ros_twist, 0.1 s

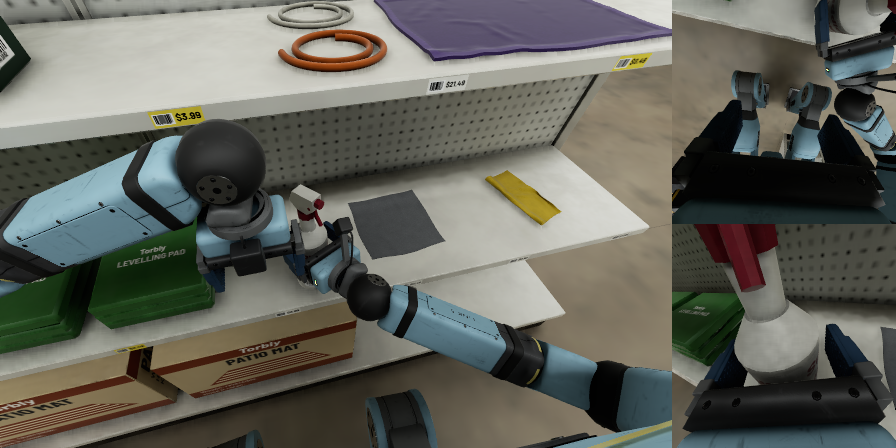R 518 -57 723, 89 43 -15, 44 -90 -1, 93. L 385 27 868, 0 0 -100, 0 -100 0, 94. Camera 143 -19 1218, 63 -16 -76, -24 -97 0

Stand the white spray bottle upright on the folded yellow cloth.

right_twist: {linear: {x: 0.000, y: 0.000, z: 0.000}, angular: {x: 0.00, y: 0.00, z: 0.00}}
right_gripper: {position: 0.091}
left_twist: {linear: {x: 0.000, y: 0.000, z: 0.000}, angular: {x: 0.00, y: 0.00, z: 0.00}}
left_gripper: {position: 0.094}
